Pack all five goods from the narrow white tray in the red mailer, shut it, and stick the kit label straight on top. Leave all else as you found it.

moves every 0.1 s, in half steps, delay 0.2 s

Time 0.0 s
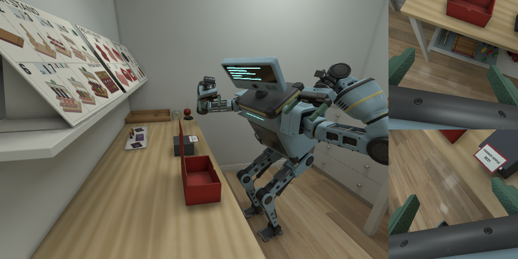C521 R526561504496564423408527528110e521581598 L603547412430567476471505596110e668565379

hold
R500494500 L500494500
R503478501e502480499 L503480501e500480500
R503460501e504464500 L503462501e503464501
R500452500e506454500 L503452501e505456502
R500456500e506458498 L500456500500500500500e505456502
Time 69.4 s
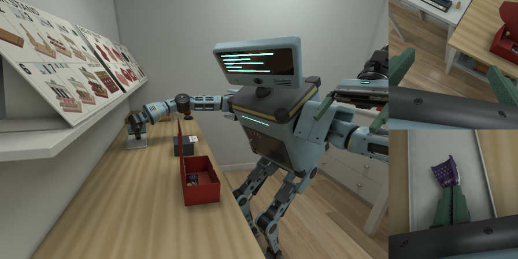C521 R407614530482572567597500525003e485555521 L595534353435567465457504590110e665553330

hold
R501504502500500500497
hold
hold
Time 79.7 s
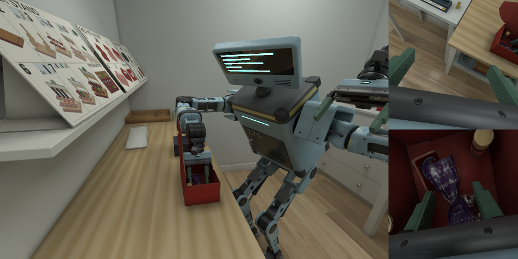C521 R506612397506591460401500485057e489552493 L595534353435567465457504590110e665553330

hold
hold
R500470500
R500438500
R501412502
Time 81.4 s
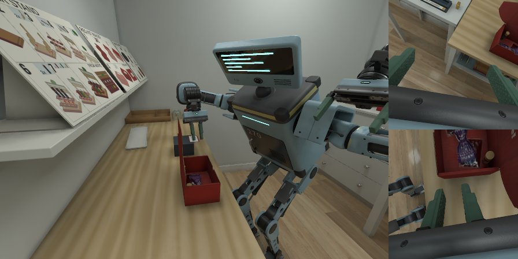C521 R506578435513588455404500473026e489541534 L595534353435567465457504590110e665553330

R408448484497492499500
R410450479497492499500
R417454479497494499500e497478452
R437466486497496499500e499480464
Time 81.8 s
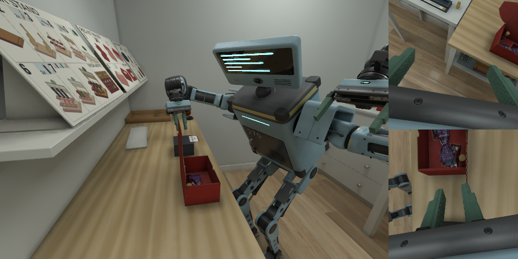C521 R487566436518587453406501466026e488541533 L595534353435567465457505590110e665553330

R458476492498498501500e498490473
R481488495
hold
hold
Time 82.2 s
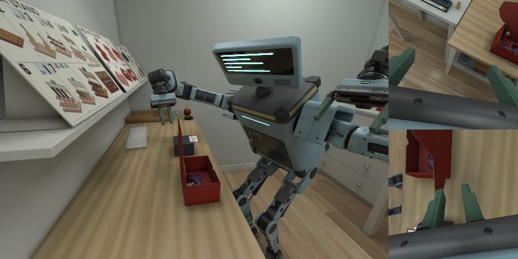C521 R473558433521586453407501462026e488538525 L595534353435567465457505590110e665553330

R500500500500500500500
hold
hold
B499502498
B498506495
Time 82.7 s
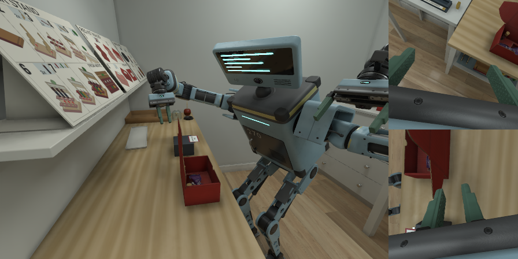C521 R472558432520586453407501462026e488538524 L595534353435567465457505590110e665553330

B497511491
R502500499 B496515488
B494519484
B493523481
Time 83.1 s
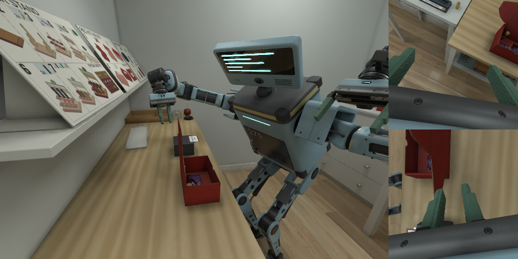C521 R473558433520586452407501464026e490538524 L595534352434567466458505591110e665553328

B492527478
B492530476
B491532474
B490534472
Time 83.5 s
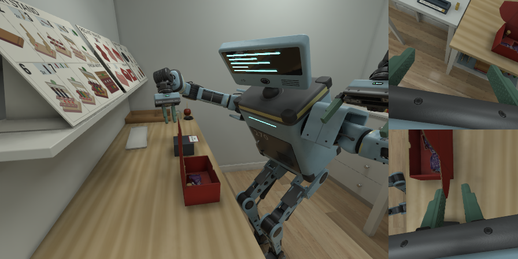C521 R478558434517586451405501469026e500538524 L595534346432567470463505593110e664553318

B490536470
B490538469
B490538468
B490538468
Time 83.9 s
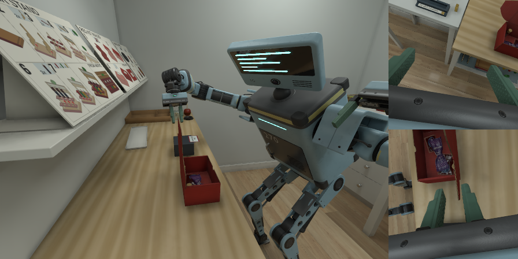C521 R486558434513586450403501477026e516538522 L595534337430567476471505596110e661553304

B490538469
B489537470
B490536471
B491534472
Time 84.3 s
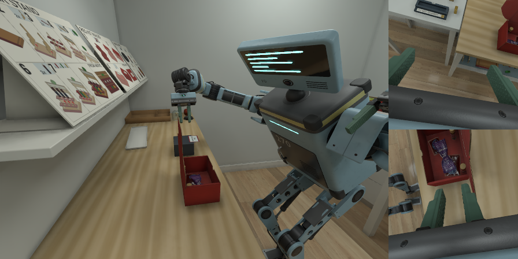C521 R495558434508586449401501486026e533538519 L594534326428567482480505598110e656553287

B491532474
B492528476
B493525479
B494521482
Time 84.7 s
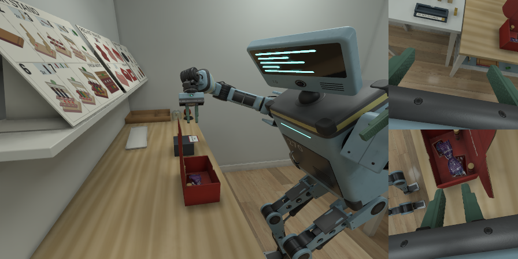C521 R502558433504586449400501495026e547538514 L592534317427567489489504599110e651553273

B495518485
B496514489
B497510493
B498505496
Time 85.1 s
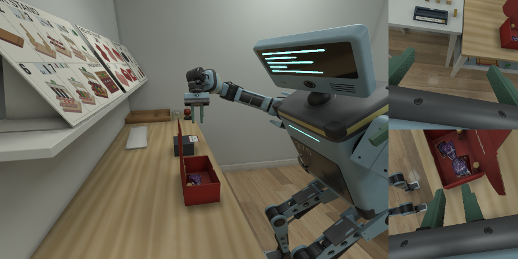C521 R507558432501586448400501500026e557538511 L591534311426567493494504600110e647553264

hold
hold
hold
hold
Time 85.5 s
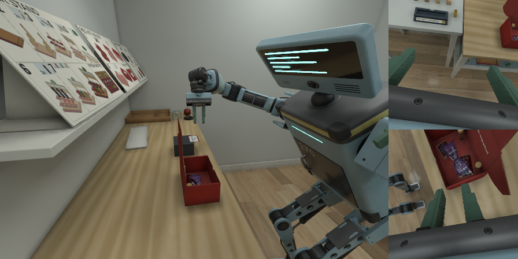C521 R509558431500586448400501502026e560538509 L590534310426567494496504600110e646553262

hold
R494502502 L491500493506506498494
R487506505498498501500 L480498486511514496485
R485508506 L466500479517522494500
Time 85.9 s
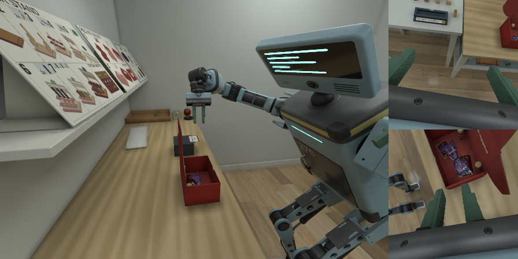C521 R509558432500586448400501502026e559538510 L590534310426567494496504600110e646553262

R485506506500498500500 L456502476519526493491
R487506505500496500500 L450506476519528495500
R487506505 L447510480520530497491
R485506506497498499500 L442512484519530499500
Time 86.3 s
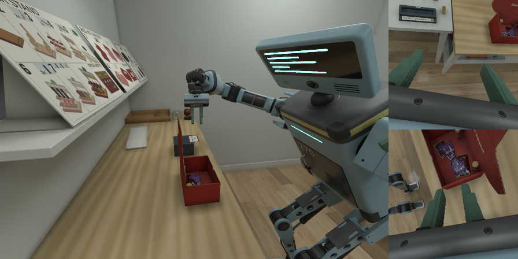C521 R506559433501585448400501500026e559539509 L584534306430570512510493599086e644560262

R483508506498498501500 L437514488517530500491
R481510507498496501500 L431518494515530501500
R479510508498496501500 L427520500513532501490
R478510509497496499500 L422524509511532502500
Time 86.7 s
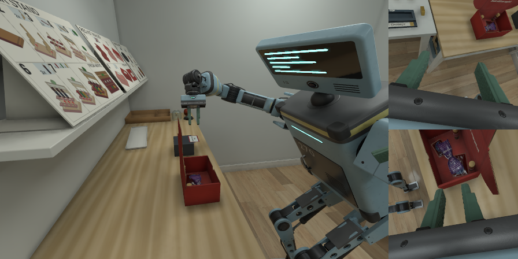C521 R503561434502585447400501498026e558540507 L571537302437568538532479592068e642565262

R476510511497496499500 L418526516511534502491
R476510509498496501500 L418528525510534505500
R478510509498496501500 L416528532508530505490
R479510508498496501500 L416528539504530505500e455384522
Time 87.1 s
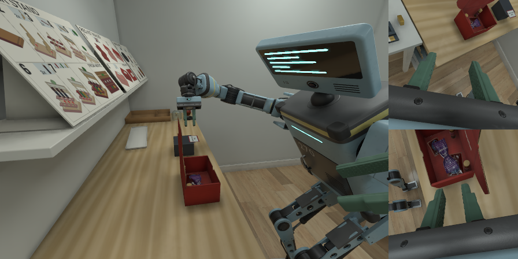C521 R498563436504584446400501495026e556541505 L555543303449563558554471579049e642556262

R478510509498496501500 L415528548502530506492e428400530
R478510509498496501500 L419530557500530506500e410426535
R478510509498496501500 L423530562498528505495
R479510508498496501500 L427530567494528507500
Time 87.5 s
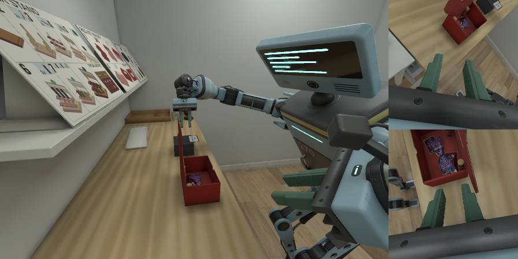C521 R493565438505583444400501492026e555542501 L537549311462559571572470563031e633533266

R479510508498496501500 L430530570492528507500
R480510510 L434532573490528508500
R481508507498496501500 L436534574488528509500
R483506506 L439534571485526510500
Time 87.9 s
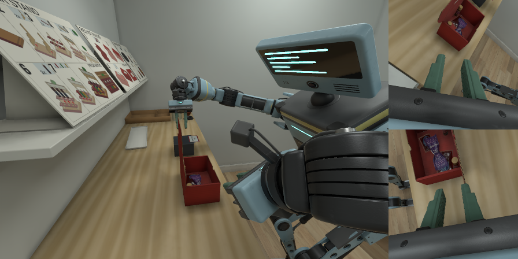C521 R488567440507582443401500489026e553543497 L521556324476561576585475547026e611523275

R487506505499498498500 L442532567481524512500
R491504504 L447530563478524510500
R493504503500498500500 L453530555476522511500e433514560
R493502503 L460524541478518510500e446526544
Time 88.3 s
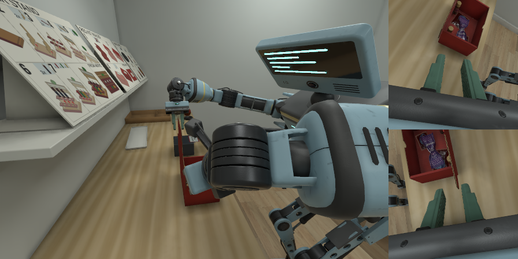C521 R485569441508581443401500487026e551544493 L507563339487568572594485531026e591521289

R493502503 L468518527480514510500e458532531
R494502502498498501500 L477512519484512508500e468542517
R494504502 L485508510490508506500e476546505
L490504502495502504500e489526500
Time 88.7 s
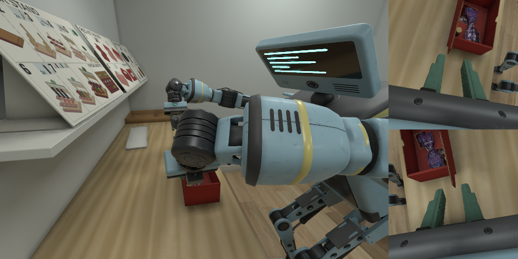C521 R483569442509581443401500486026e551543490 L498569349492578562598496518026e579526299

Le496508500
hold
hold
hold
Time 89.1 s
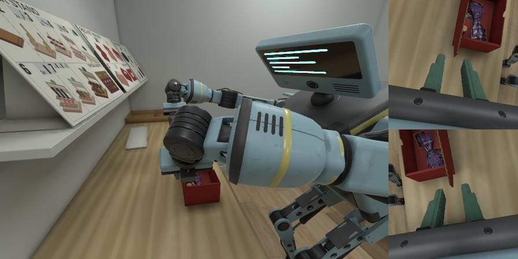C521 R482570442509581442401500485026e550544488 L496570350491581558599500515026e576532300

R498500501 L500498500
L502494499498500501500
L504490499497500503500
L503484497496500506500
L504478494494500507500
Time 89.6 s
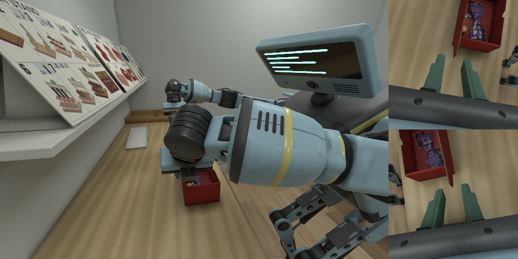C521 R482570442509581442401500485026e550544488 L496569350491581558599501515026e576532300

L506472493495500508500e518468495
L508468493493500509500e522462496
L511464489492498512500e525460493
L512462487490498513500e531460490
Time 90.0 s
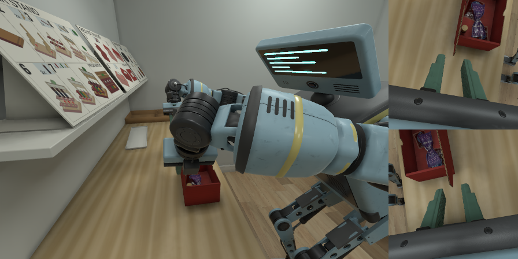C521 R482570442509581442401500485026e550544488 L497565349487583555599506515026e578527299

L515460483490498513500e535456491
L517456483491498514500e539454491
L522456479491498514500e545454489
L525456475491496514500e551454489
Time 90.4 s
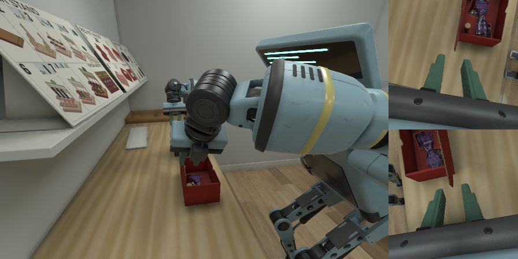C521 R482570442509581442401500485026e550543488 L499557346479585549598516515026e585518297

L529456474491494514500e556454489
L532458471491494514500e560456490
L533458468493494516500e564458488
L536460467495494515500e568462487
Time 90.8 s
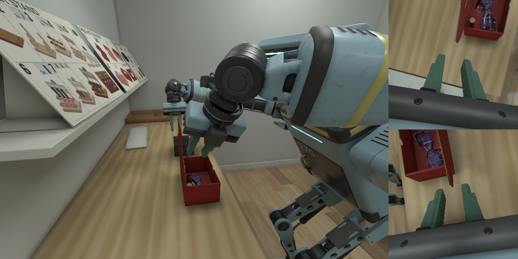C521 R482570442509581442401500485026e550544488 L505547341468585542595528516026e596508295

L540464465495492515500e572466487
L542468464495492515500e573472489
L544470464497492514500e575478488
L546474465501492513500e577482488
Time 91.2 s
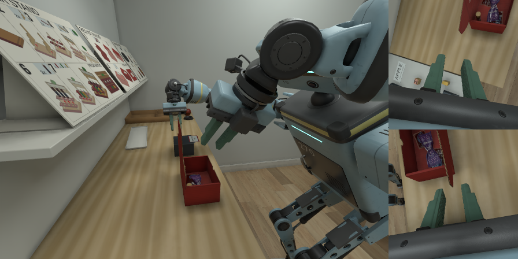C521 R482570442509581442401500485026e550543488 L512538334456582536590539519026e611500292

L547478467502492512500e575488488
L548482469502492512500e575492488
L547486471502492512500e573498489
L546490476504492511500e571502490
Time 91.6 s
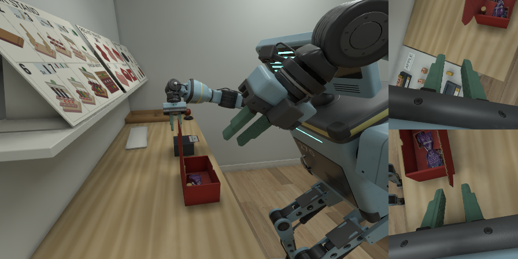C521 R482570442509581442401500485026e550543488 L522533327446577533584548524026e627496290

L546494480506494510500e567508489
L543494483508494510500e563512491
L539498485508496510500e558514490
L537500490508496510500e555516492
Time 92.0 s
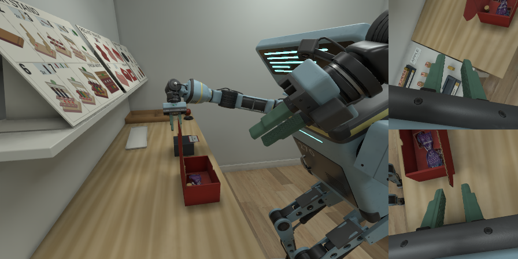C521 R482570442509581442401500485026e550543488 L533530322437571532578555531026e643497287

L536502493509496507500e548516492
L533504496509498507500e544518492
L527502498507498508500
L523504500507498506500
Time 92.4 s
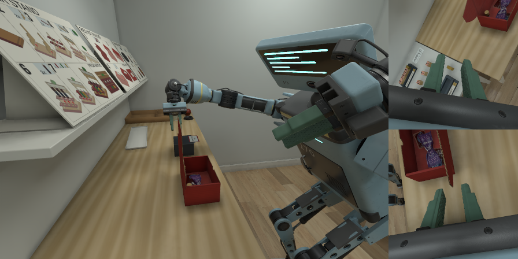C521 R482570442509581442401500485026e550544488 L541530319431564534573558537026e655500285

L522504500506498504500
L517504500506500504500
L513502501505500502500e519508499
L510502503503500503500
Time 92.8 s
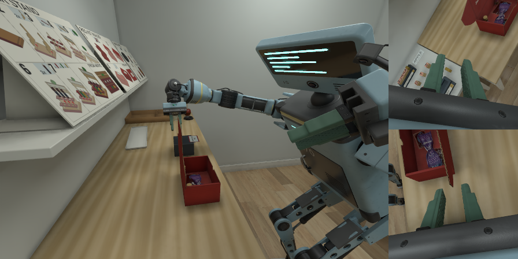C521 R482570442509581442401500485026e550543488 L546531319428559536569560541026e662505284

L507502502
hold
hold
hold
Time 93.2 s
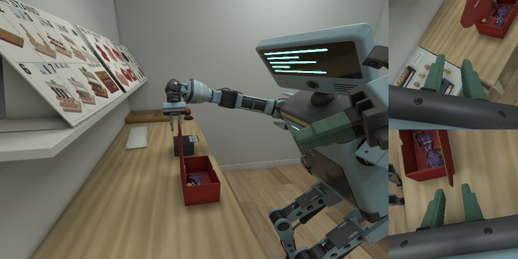C521 R482570442509581442401500485026e550543488 L549531319426556538567560543026e665506283

L504524488
L509550473
L513572461502500499500
L513584456
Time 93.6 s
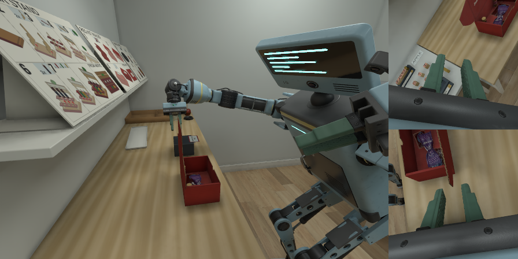C521 R482570442509581442401500485026e550543488 L549535318426556538568560542026e666507283

L511594457499500498500
L503596463500502496500
L484594480500504489500e465522475
L465588498500508483500e432510475
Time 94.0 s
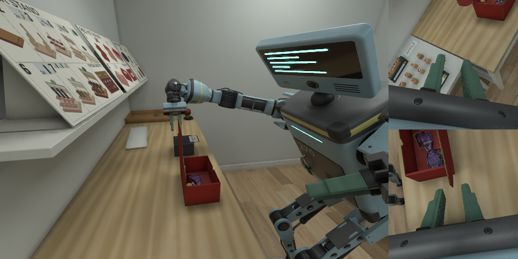C521 R482570442509581442401500485026e550543488 L552553309427556538568559543026e669518277

L453560518501510480500e417510474
L451532529502508482500e415510479
L451518534501508485500e418502487
L452512538501508485500e416500494
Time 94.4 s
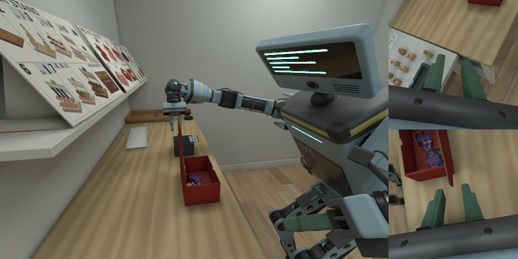C521 R482570442509581442401500485026e550544488 L545569310437564544577550539026e657522271

L451504540502508484500
L450500543502508484500
L444498549502508482500
L436498557501510480500
